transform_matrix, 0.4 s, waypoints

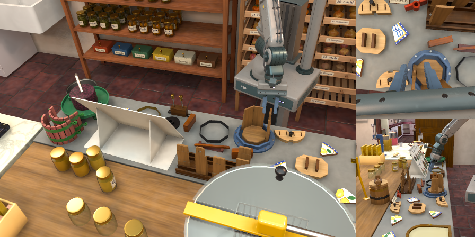R 431 197 215, 31 16 -94, 47 -88 0, 32. Base. Camera 1406 584 1127, -54 -50 -68, -62 78 -8
matrix: 0.827 0.469 0.311 0.431 0.440 -0.883 0.161 0.197 0.350 0.003 -0.937 0.215; gripper: 0.032
base: 0.000 0.000 0.000

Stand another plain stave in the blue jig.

matrix: 0.567 0.797 0.209 0.520 0.746 -0.604 0.279 0.213 0.349 -0.003 -0.937 0.206
